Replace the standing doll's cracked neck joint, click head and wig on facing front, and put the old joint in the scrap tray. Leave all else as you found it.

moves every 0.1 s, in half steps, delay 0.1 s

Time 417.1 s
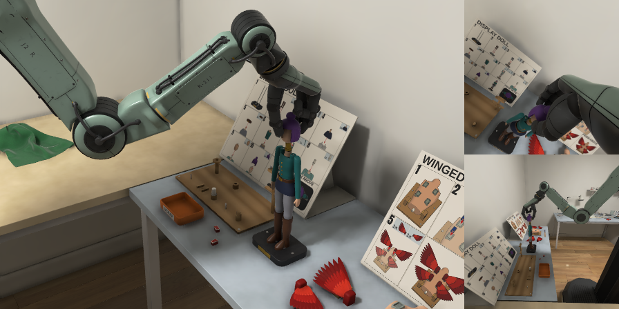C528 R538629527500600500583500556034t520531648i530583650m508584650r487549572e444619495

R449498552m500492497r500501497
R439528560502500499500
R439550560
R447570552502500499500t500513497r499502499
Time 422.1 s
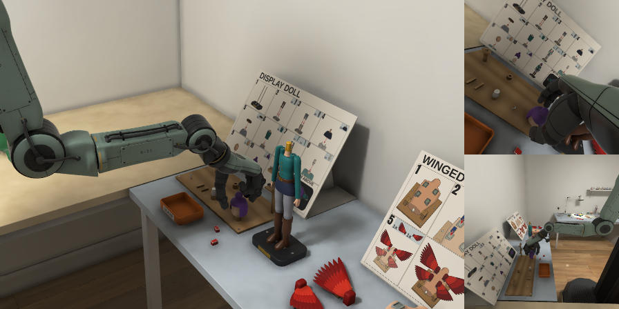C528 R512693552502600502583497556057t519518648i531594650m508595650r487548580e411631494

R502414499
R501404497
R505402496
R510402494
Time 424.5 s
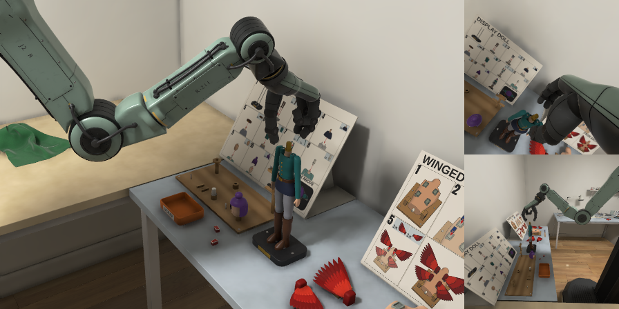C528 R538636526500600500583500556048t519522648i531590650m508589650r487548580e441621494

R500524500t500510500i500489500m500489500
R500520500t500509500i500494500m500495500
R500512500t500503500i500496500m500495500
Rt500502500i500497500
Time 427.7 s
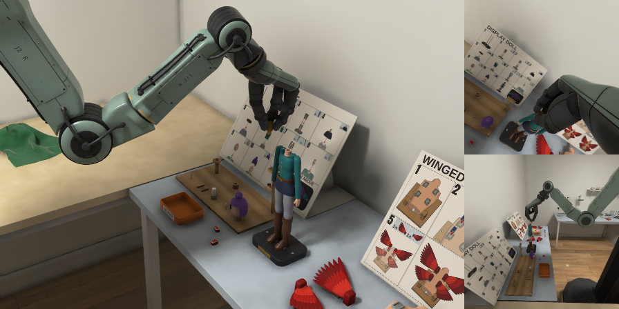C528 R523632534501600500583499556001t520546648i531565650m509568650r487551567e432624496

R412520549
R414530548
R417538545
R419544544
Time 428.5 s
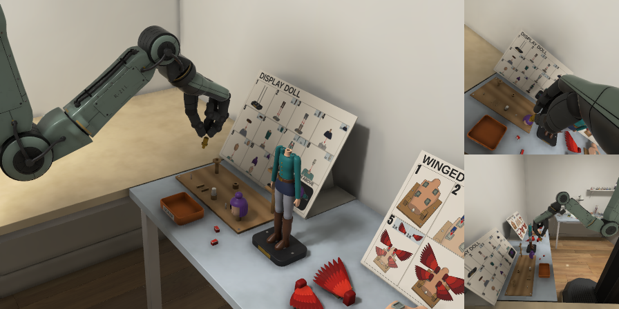C528 R488651554500600499583500556000t520549647i531563649m508564649r487551567e401632491

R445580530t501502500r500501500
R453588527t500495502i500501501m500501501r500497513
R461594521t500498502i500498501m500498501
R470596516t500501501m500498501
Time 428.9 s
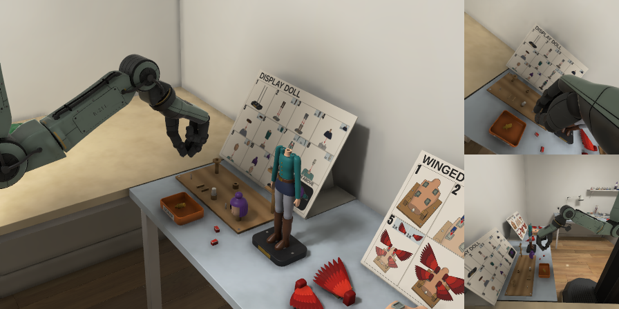C528 R477669560500600499583500556000t520547648i531564650m508564650r487548578e392632484

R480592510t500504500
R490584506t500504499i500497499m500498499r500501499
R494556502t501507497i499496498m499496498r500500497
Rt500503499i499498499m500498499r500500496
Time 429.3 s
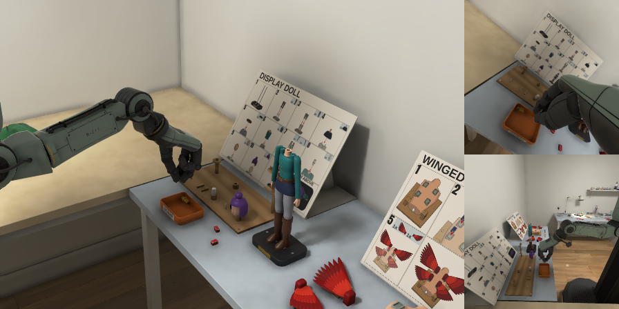C528 R474687561500600500583501556000t520549648i531561650m508562650r487548579e389632482

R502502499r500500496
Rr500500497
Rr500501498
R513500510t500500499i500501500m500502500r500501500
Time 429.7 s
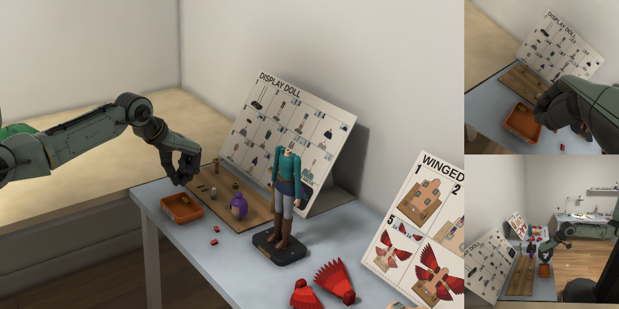C528 R474687561500600500583500556000t519549648i530562650m509561650r487549574e389632482

R528500521t500493500i500507500m500509500r500500503
R550502534t500487500i501514501m500511500r500499505
R567506547i500514500m500513500r500499505
R577516554t500493500
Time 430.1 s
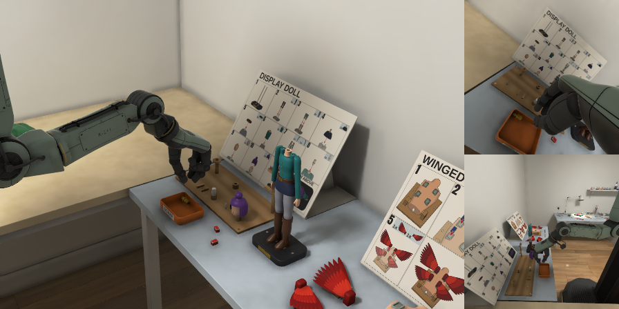C528 R484688568500600500583500556016t519538648i531574650m509573649r487548579e398632490

R574530553
R551546538
R524556517
R506554504
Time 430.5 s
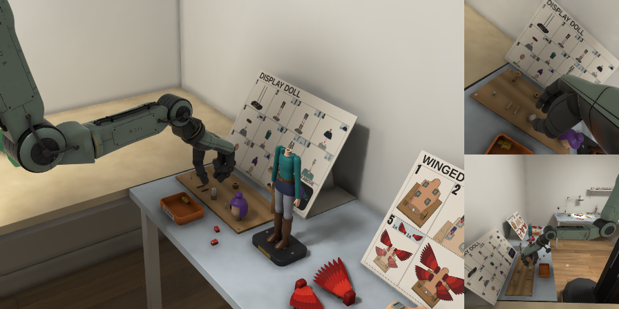C528 R496697577499600499583501556023t519536648i530577650m509578649r487548580e409630500

R499542498
R499524498
R500510500
hold
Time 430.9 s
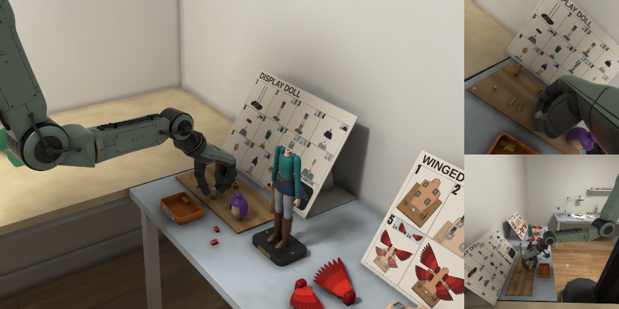C528 R496703577500600500583500556023t519536648i530577650m509578649r487548580e410630500

hold
hold
Rt500504500i500496500m500496500
hold
Ri500495500m500496500
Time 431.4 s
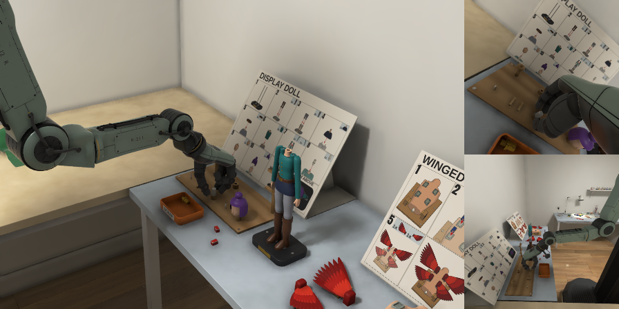C528 R496703577500600500583500556017t520538648i530574650m509575649r487548580e410630500

Rt500503500i500495500m500496500
Rt500503500i500495500m500496500
Rt500503500i500495500m500495500
Rt500503500i500495500m500495500
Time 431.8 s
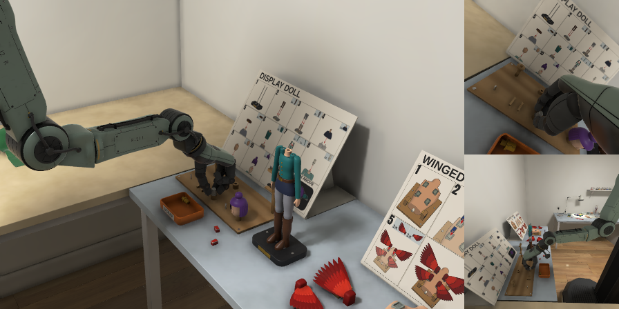C528 R496703577500600500583500556008t520542648i530568650m509569650r487548580e410630500

Rt500503500i500495500m500495500
Rt500504500i500495500m500495500
Rt500502499i500499499m499499499r500500499
Rt500506498i499498498m499497498r500500497
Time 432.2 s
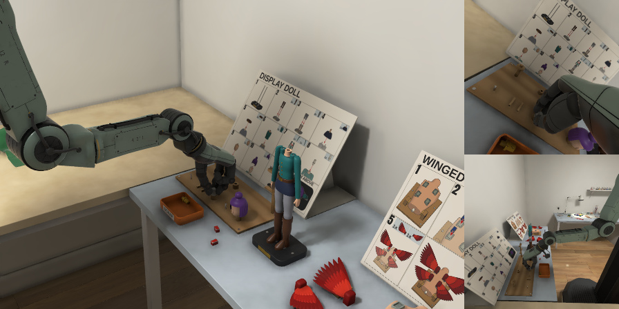C528 R496703577500600500583500556003t520543649i531565650m509567651r487548580e410630500

Rr500500496
R500488500t500504499r500500496
R500472500r500500496
R499450498r500500497
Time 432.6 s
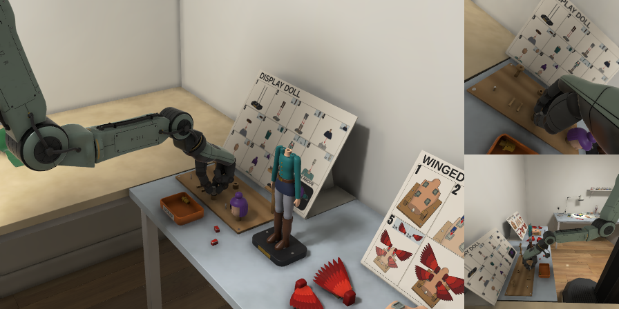C528 R496700577500600500583500556003t519544648i530565649m508566650r487548575e409630500

R501432497r500501497
R504414494t501505499i500497500
R507402491m500497498r500501498
R514396486t501506498i499496499m500496498r500501498
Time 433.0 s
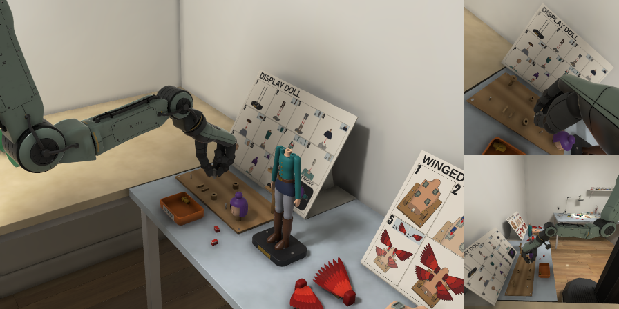C528 R497682575500600500583499556002t520544648i531565650m508566650r487549572e408630499

R518396480500500500500r500501497
R524400474t500506498i499496498
R529404465m500497499r500501498
R535406458497500499500
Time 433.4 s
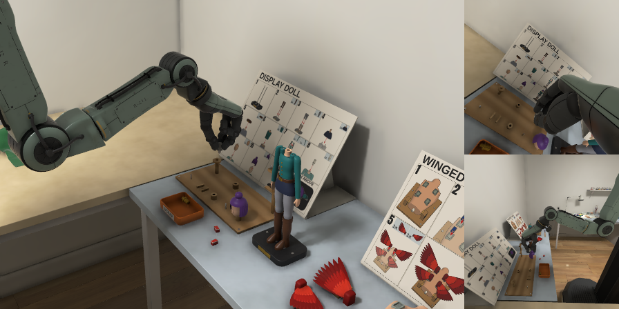C528 R501660570501600501583499556001t520544648i531565650m508565649r487550568e412630500

R540412454
R546418448499500498500
R550426440
R556434433499500498500
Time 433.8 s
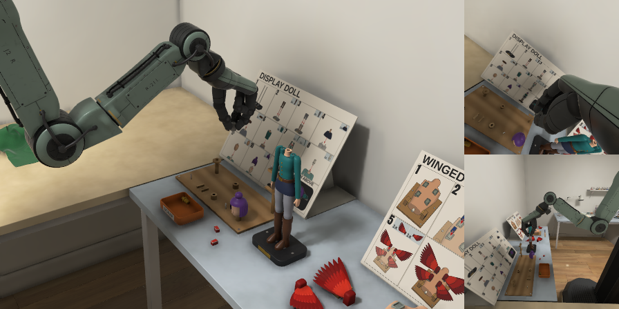C528 R511642558503600501583497556001t520544648i531565650m508565649r487551568e421628501

R559442430
R562452427499500498500
R566462425
R567474423499500496500
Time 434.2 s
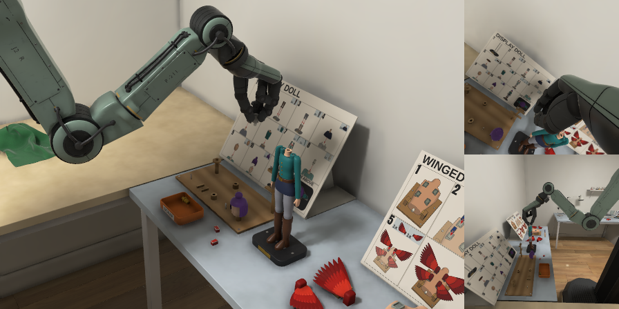C528 R524632542504600501583496556001t520544648i531565650m508565649r487551568e432624499

R566486421
R557504431
R545520444501502497500
R528530468
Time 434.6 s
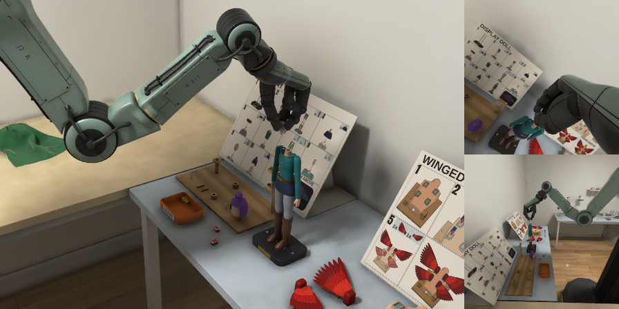C528 R537632527506600501583495556001t520544648i531565650m508565649r487551568e439622494

R508530488499500498500
R499520498i499497499m500498499r500501499
Rt501504499r500500501
hold
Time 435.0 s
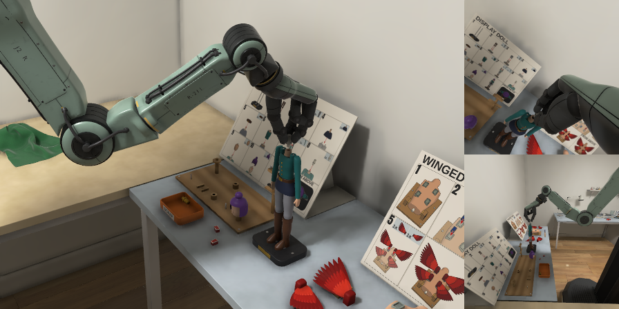C528 R538636525506600501583494556002t520544648i531565650m508565649r487551568e438622493

Rm500498500r500499502
R500502500t500505499
R501506502
R501512502
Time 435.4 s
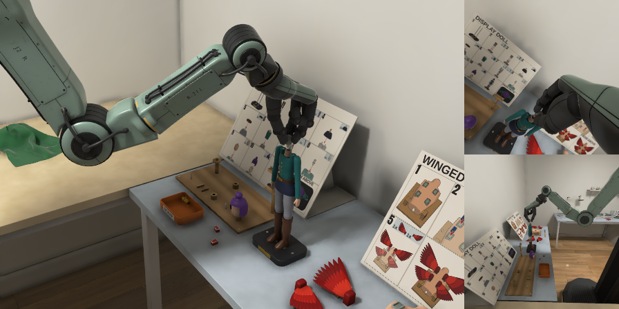C528 R538637525506600501583494556002t520544648i531565650m508565650r487550570e438622493

R500514500
R500514500
R500514500
R500514500
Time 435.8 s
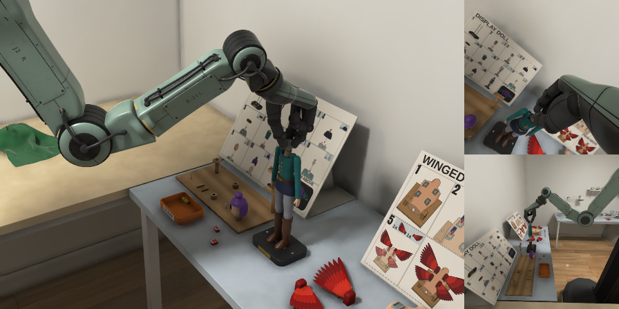C528 R538640525506600501583494556002t520544648i531565650m508565650r487550570e436623493

R500508500
hold
Rt501506498m500498499
Rt501507498i499496499
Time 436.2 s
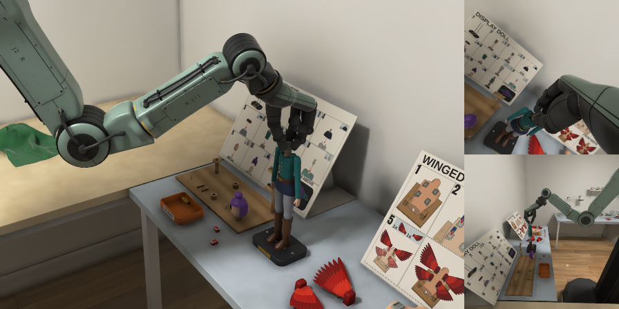C528 R539641525507600501583494556001t520544648i531565650m508565650r487550570e436623493

Rt500506498r500501499
Rt500502500i500498500m500499500r500500499
R500502500t500499500i500500499m500500501r500499500
R500500500i500501499m500501500r500499501
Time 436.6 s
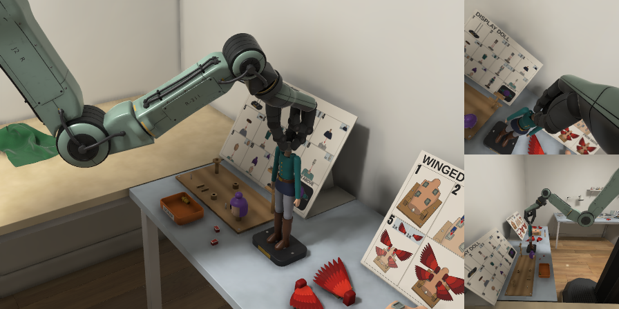C528 R538641525507600501583494556002t520544649i531565650m508565650r487550569e436623493

Rt500499500
Rt500499500i500501500m500502500
Rt500497500i500503500m500503500
R500486500t500494500i500508500m500509500r500500502
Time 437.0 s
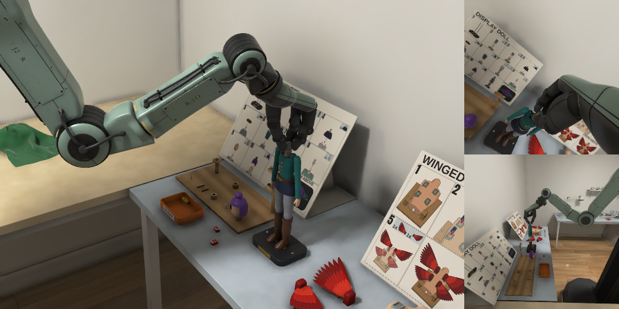C528 R538641525506600501583494556006t520542648i531567649m508568650r487550570e436623493

R498468501t500491500i500512500m500513500r500499506
R491456510t500489500i500512500m500512500r500499507
R479456523t500489500i500511500m500510500r500499506
R460478541499500503500t500489500i500510500m500509500r500499504
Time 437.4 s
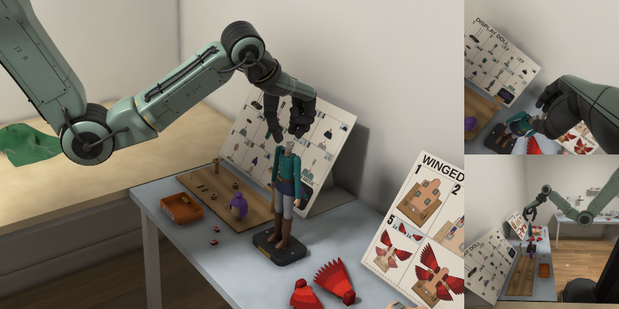C528 R536633528507600501583494556033t520530649i531582649m508582649r487549577e438622494

R442508561500500504500t500489500i500510500m500510500
R438538567498500507500t500490500i500509500m500509500
R443556563t500494500
R452572553500500504500t500498500
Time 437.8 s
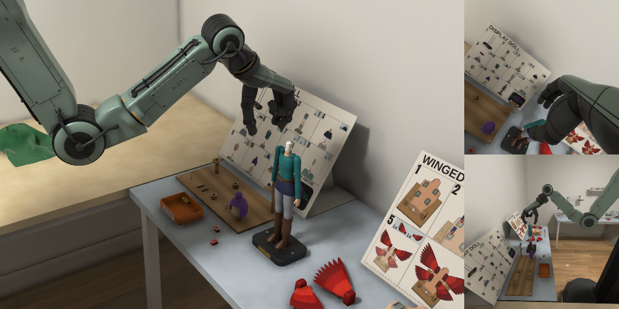C528 R524639541503600500583497556056t519518649i531593649m508594649r487548579e429626498

R458584542
R466592535501498504500
R471596530
R479600523
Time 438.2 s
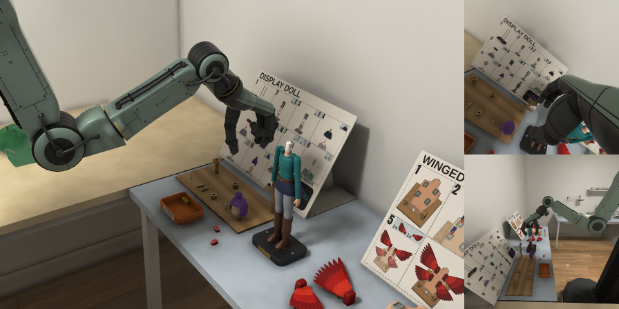C528 R516659549500600500583500556057t519518649i531594649m508594649r487548579e418629497

R484602515
R488600509500500500500
R494594507
R499580503
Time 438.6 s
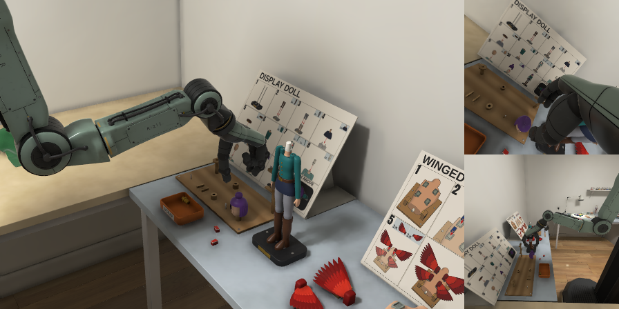C528 R513681552500600499583501556057t519518649i531594649m508594649r487548579e413630495

R500564500
R501554497
R501552497
R500546500
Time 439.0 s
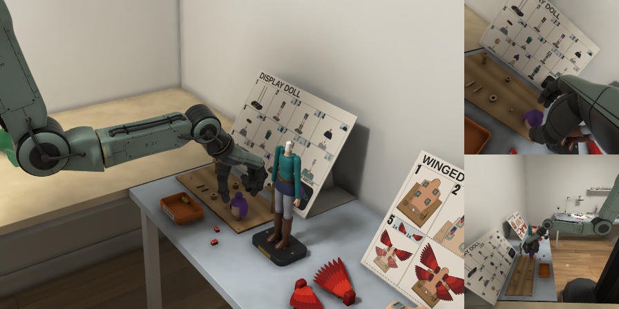C528 R513694552500600500583500557057t519518649i531594649m508594649r487548579e413630495

R500538500
R500524500
hold
hold
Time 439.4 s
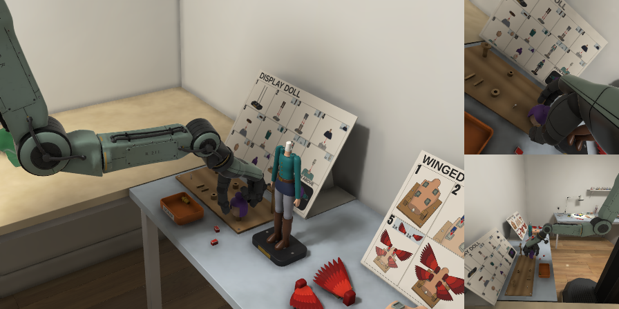C528 R513700552500600500583500556057t519518649i531594649m508594649r487548579e413630495

Rt500502500
Rt500505500i500496500m500496500
Rt500505500
Rt500505500i500496500m500496500
Rt500504500i500496500m500496500
